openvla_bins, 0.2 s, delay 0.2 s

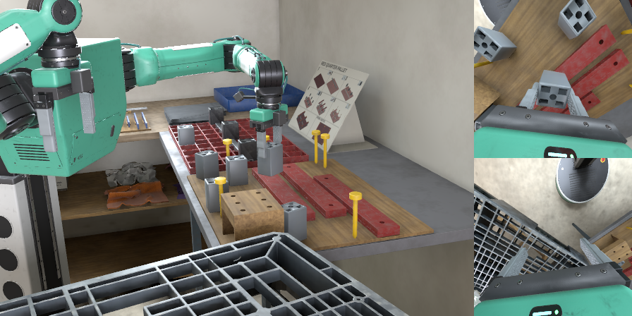R -288 -40 983, 4 95 30, 29 -29 91, 110. L 90 -20 1540, 4 95 30, 65 -25 72, 56. Base. Camera 576, -4 -95 -29

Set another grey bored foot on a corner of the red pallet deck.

128 128 128 128 128 128 255 139 114 163 128 147 134 106 128 128 128
